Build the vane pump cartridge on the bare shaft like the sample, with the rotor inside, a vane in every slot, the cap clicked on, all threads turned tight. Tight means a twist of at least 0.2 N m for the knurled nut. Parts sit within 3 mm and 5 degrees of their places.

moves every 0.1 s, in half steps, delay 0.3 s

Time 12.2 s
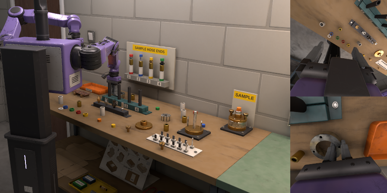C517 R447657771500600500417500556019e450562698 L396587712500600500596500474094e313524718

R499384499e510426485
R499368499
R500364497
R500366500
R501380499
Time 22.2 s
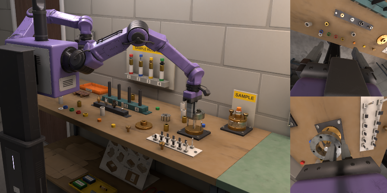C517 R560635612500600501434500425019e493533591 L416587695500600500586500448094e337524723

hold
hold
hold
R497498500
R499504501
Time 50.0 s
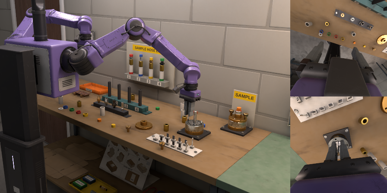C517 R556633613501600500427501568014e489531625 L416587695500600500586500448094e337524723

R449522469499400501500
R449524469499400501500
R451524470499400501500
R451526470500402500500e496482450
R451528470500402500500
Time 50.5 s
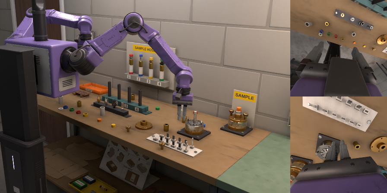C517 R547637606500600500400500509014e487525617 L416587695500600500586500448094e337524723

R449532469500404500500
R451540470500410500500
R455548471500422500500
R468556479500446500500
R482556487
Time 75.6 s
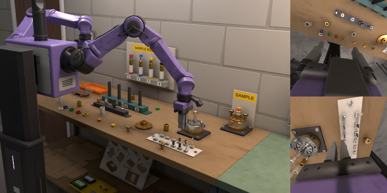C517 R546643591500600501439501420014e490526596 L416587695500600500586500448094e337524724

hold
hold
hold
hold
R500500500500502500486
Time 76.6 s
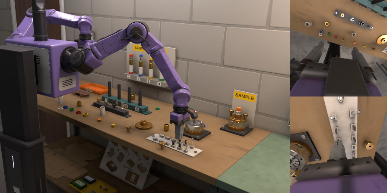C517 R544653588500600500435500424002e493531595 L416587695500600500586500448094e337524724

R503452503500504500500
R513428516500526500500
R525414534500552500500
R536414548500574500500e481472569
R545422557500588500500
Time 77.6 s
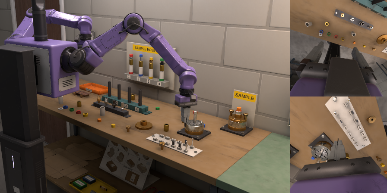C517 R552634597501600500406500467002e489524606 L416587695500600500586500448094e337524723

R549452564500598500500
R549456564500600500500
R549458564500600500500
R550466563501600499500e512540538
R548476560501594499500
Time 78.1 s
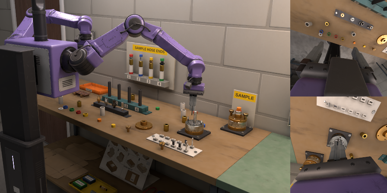C517 R561623609500600500405500533002e489527618 L416587695500600500586500448094e337524723

R541506550501572499500
R529540538500548500500
R518572521
R510590510
R504590501
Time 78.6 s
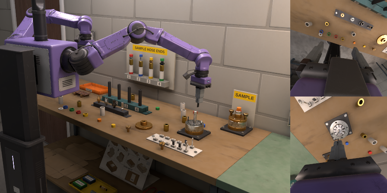C517 R571619621500600500441500581002e491535625 L416587695500600500586500448094e337524723

R500584500
R499566499
R499550499
R500530500
hold
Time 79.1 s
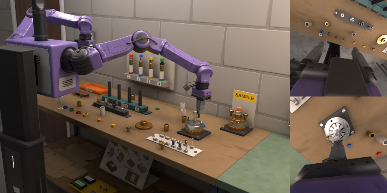C517 R572636623500600500447500585002e496545626 L416587695500600500586500448094e337524723

hold
hold
hold
R499510499
R499518499
R500528500
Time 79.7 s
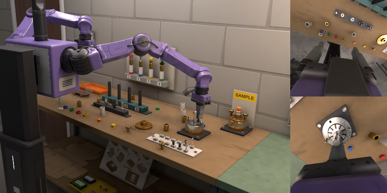C517 R572641623500600500447500585002e497549626 L416587695500600500586500448094e337524723

R500528500
R500520500
R500512500500500500510
R500504500500500500507
R500496500
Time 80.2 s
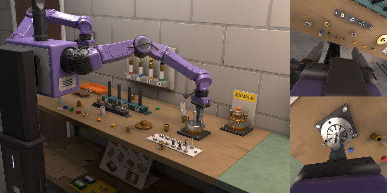C517 R572645623500600500447500585002e497552625 L416587695500600500586500448094e337524723

R499476501e493486507
R500448500e489470508
R499412501
R497386500500498500500
R489390489500488500500
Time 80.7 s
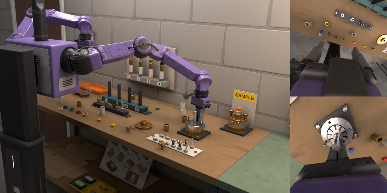C517 R572644623500600500447500585008e498552625 L416587695500600500586500448094e337524723

R479414476500472500500
R464456454500448500500
R451494439500424500506
R441518426500410500500e480446472
R435528420499402501500e485452465
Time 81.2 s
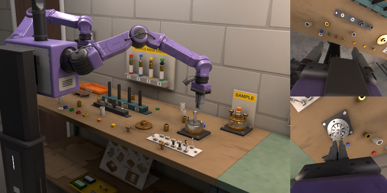C517 R571625621500600500440500580008e493540626 L416587695500600500586500448094e337524723

R434530419499400501500e486456457
R433532420499400501500e488460448
R433534420500400500500e489464441
R433536420500400500500
R433538420500398500500
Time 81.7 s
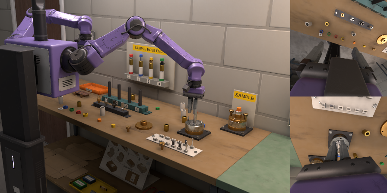C517 R561628608500600500407500538014e490529620 L416587695500600500586500448094e337524723

R433540420499398501500
R433544420499398501500
R434550422500402500500
R441562429500416500500
R450574440500434500500
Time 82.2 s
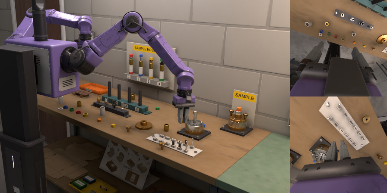C517 R546636591500600500406500465014e488523606 L416587695500600500586500448094e337524723

R465576459500458500500
R480570477
R493548493
hold
hold
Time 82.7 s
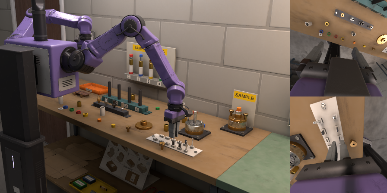C517 R536647579500600500433500426014e488525591 L416587695500600500586500448094e337524723

hold
hold
hold
R500500500500500500486
hold
hold
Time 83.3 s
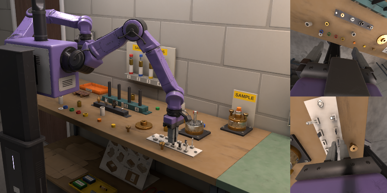C517 R536653578500600500435500424014e490528589 L416587695500600500586500448094e337524723

hold
R500496500
R500474500
R503448506500504500500e481466521
R518422527500520500500
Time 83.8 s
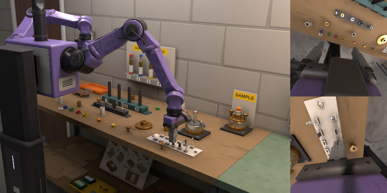C517 R536653578500600500435500424002e490528589 L416587695500600500586500448094e337524723

R535406553500540500500
R550406577499558501500
R560414590499568501500
R566424595500572500500
R567430597500574500500
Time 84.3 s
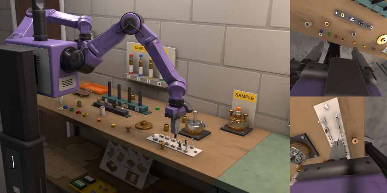C517 R539641582501600500426501432002e487522594 L416587695500600500586500448094e337524723

R566436598501574499500
R566438598500576500500
R566444598503576500500
R566448598500576500500e509536564
R567456597501576499500e514544557
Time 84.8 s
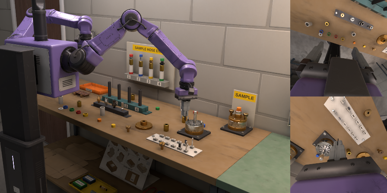C517 R552627601500600500403500475002e486520610 L416587695500600500586500448094e337524723

R563466595500572500500e518550550
R553498580501558499500e525556537
R541534561501540499500
R524570536
R514590517
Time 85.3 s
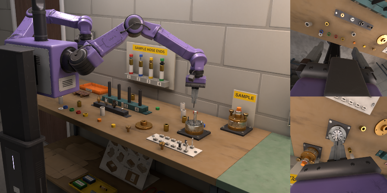C517 R565618619500600499403500525002e488527622 L416587695500600500586500448094e337524723

R506596506
R501592499
R499574499
R499556499500500500500
hold
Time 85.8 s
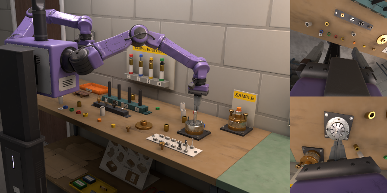C517 R569632626500600500407500538002e493539626 L416587695500600500586500448094e337524723

R500516500
hold
hold
hold
R500510500
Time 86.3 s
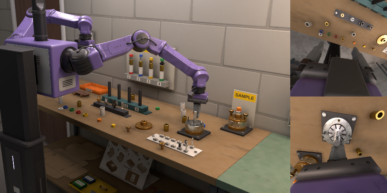C517 R569640625500600500407500538002e495545626 L416587695500600500586500448094e337524723

R500520500
R500528500
R499528499
R500520500
R500510500500500500510
R499504501500500500507
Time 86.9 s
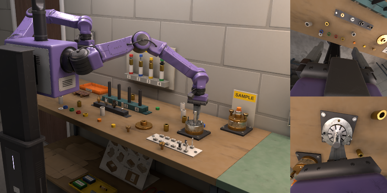C517 R569643625500600500407500538002e496547626 L416587695500600500586500448094e337524723

hold
hold
R500496500
R500474500e494486506
R500446500e489468503
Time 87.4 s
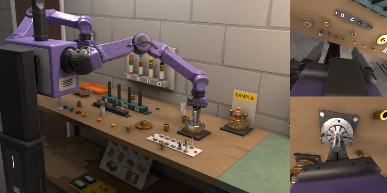C517 R569646625500600500407500538008e496548626 L416587695500600500586500448094e337524723

R500408500e480446503
R497384497500498500500e475432497
R492386483500486500500
R485406465500472500506
R475450443500454500500
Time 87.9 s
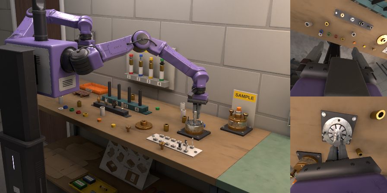C517 R569639625500600500407500538008e495544626 L416587695500600500586500448094e337524723

R469488429500440500500
R465518419499432501500
R464532415499428501500
R464540415499426501500e502484451
R462546413500426500500e503488446
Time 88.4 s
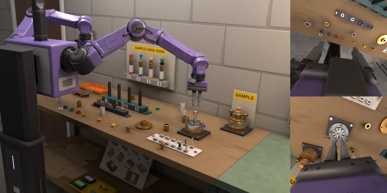C517 R566623619501600500402501518014e490531622 L416587695500600500586500448094e337524724

R462548413500426500500
R461554415500426500500
R461558415500426500500
R462564416500426500500
R465574419500434500500
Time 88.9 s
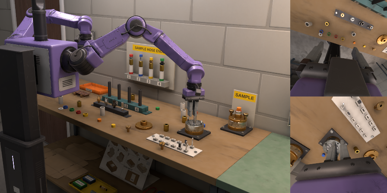C517 R559631602500600500405500469014e491528612 L416587695500600500586500448094e337524723

R468580428500444500500
R478580449500464500500
R487572470
R494550489
hold
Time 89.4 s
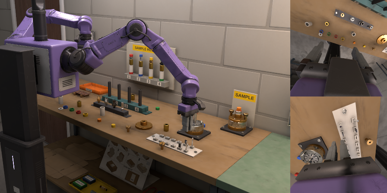C517 R552644585500600501429500429014e493530597 L416587695500600500586500448094e337524724

R499508501499498499500
hold
hold
hold
R500500500500500500486
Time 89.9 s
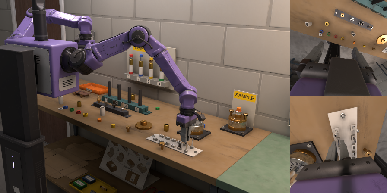C517 R550653582500600500435500424014e495536594 L416587695500600500586500448094e337524723

hold
hold
hold
R500496500
R500478500
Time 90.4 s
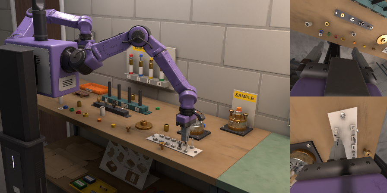C517 R550653582500600500436500423002e495536594 L416587695500600500586500448094e337524723

R501454504500502500500
R508426526500512500500e480458531
R517408551500522500500e477452551
R524404575499532501500
R528406594499538501500
R532412603501542501500
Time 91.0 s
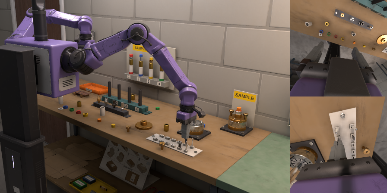C517 R551648583501600500435501424002e494532595 L416587695500600500586500448094e337524723

R535418609501546501500
R536422613501548501500
R536428616500548500500
R537438620500550500500
R537454618500548500500e498524566
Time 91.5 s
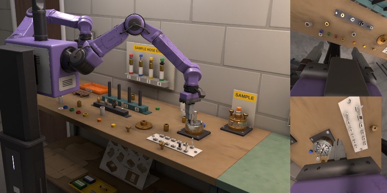C517 R556630600500600500418500443002e489525608 L416587695500600500586500448094e337524724

R529494592500536500500
R518536561501522499500
R510572530
R504590513
R501590501
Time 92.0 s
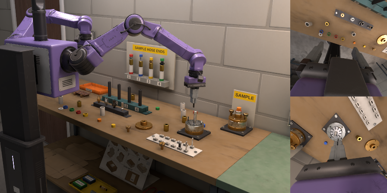C517 R564619622500600499404500472002e488527621 L416587695500600500586500448094e337524723

R500582500
R500564500500500500500
R500548500
R499528499
R499514499
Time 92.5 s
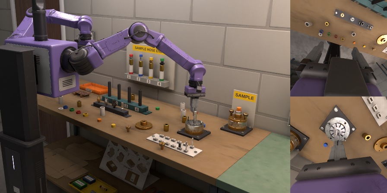C517 R565634626500600500403500476002e493536624 L416587695500600500586500448094e337524724

hold
hold
hold
R500510500
R500520500
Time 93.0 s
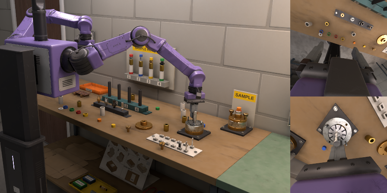C517 R565641626500600500403500476002e494540624 L416587695500600500586500448094e337524724

R500528500
R500528500
R500520500
R500510500500500500510
R500504500500500500507
R500496500e496500507
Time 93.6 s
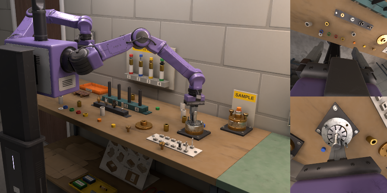C517 R565644626500600500403500476002e495542624 L416587695500600500586500448094e337524724

R500474500
R499442501
R499404501
R497380497
R490390479500494500500
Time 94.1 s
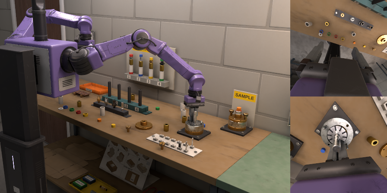C517 R565645626500600500403500476008e495543624 L416587695500600500586500448094e337524723

R482420453500486500506
R469470421500472500500e480450463
R458510392500462500500
R450536372499456501500
R446546365499454501500
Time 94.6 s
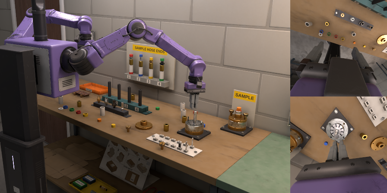C517 R564626624500600500404500474014e490531622 L416587695500600500586500448094e337524723

R444550364499454501500
R446552365500454500500
R446556365500454500500e505502417
R447562370500454500500
R453574384500462500500
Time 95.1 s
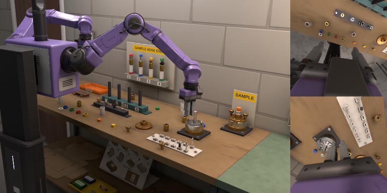C517 R555631600500600500414500448014e489524609 L416587695500600500586500448094e337524723

R460582402500470500500
R472584435
R485576465499490501500
R493552487
hold
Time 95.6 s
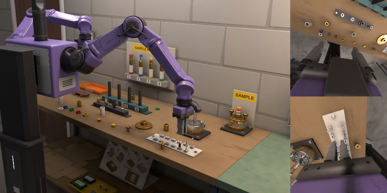C517 R545643576500600501432501427014e490527592 L416587695500600500586500448094e337524723

R499508501499500499500
hold
R500500500
hold
R500500500500500500486
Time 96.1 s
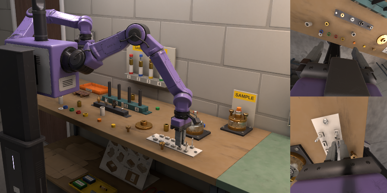C517 R543653571499600500436500424014e493533588 L416587695500600500586500448094e337524723

R500500500
hold
hold
R500496500
R500476500
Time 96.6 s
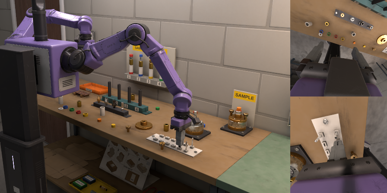C517 R543653571500600500435500424002e493533588 L416587695500600500586500448094e337524723

R501452507
R511428531
R521412561
R529410586
R535416606e480464568
R540424615e484474569
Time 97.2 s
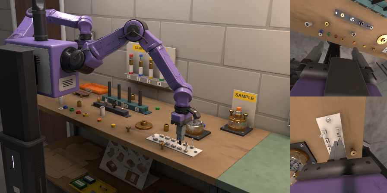C517 R544646573500600500435500424002e491529590 L416587695500600500586500448094e337524723

R542430619e487482569
R543434623
R542438625
R543444629
R543456626
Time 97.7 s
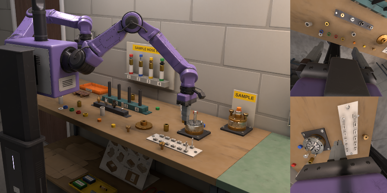C517 R551632592500600500435500424002e487522602 L416587695500600500586500448094e337524723

R537486612
R531522588
R519560554e527548533
R511582526e530552521
R506584509e527548513
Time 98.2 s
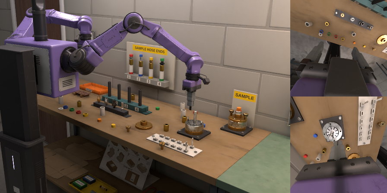C517 R560622618500600499435499424002e487523613 L416587695500600500586500448094e337524723

R504572499e521542504
R503556497
R500542497
R499526499
hold
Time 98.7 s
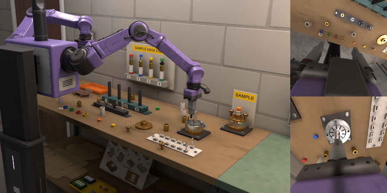C517 R562635623500600500435500424002e493533618 L416587695500600500586500448094e337524724

hold
R500502500
hold
R500500500
R500502500
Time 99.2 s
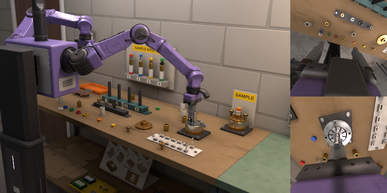C517 R562641623500600500435500424002e494536618 L416587695500600500586500448094e337524723

R500510500
R500520500
R500526500
R500528500
R499520499
R500512500500500500510
R500504500500500500507
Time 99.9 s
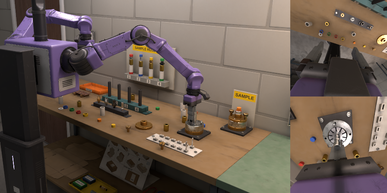C517 R562643623500600500435500424002e495538618 L416587695500600500586500448094e337524723

hold
hold
R500496500
R500476500
R500448500
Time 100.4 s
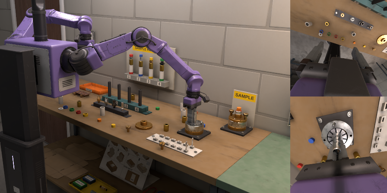C517 R562646623500600500435500424008e496540618 L416587695500600500586500448094e337524723

R499410501
R496384499e465432496
R496380490e463432491
R495398475500500500518e468442484
R495446438e482464467
R494490402e498482452
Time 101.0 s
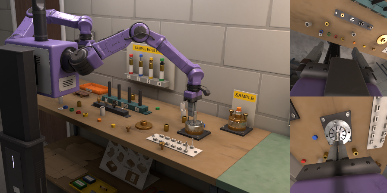C517 R562637623500600500435500424008e492533617 L416587695500600500586500448094e337524723

R491524374e507496439
R491538363e513506434
R488544360e515514432
R487548361e515520432
R488554366e517528432
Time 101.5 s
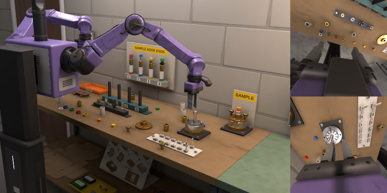C517 R561624610500600500435500424026e489525611 L416587695500600500586500448094e337524723

R488564374
R492576404
R493584436
R497582469
R499570487
